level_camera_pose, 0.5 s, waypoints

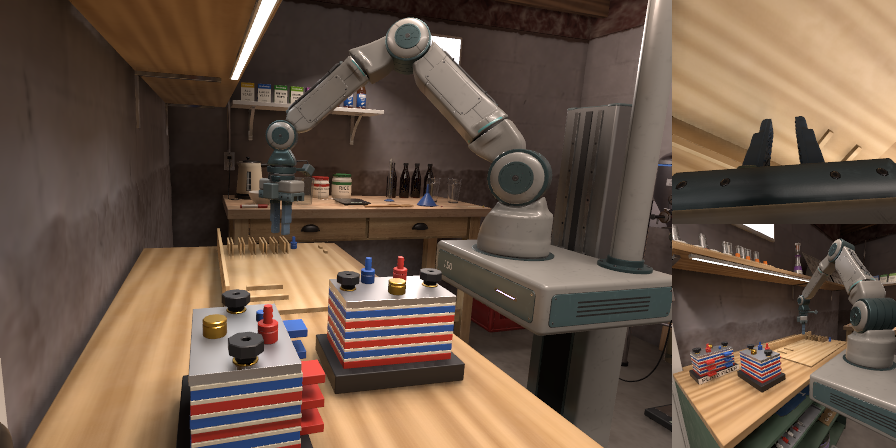R -129 196 1028, 0 100 0, 79 0 -62, 24. Base. Camera 1180, 1 17 99, 100 -4 0
R468549507500600500579500438024 B500500500

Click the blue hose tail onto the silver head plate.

R470556556500600501552501414024
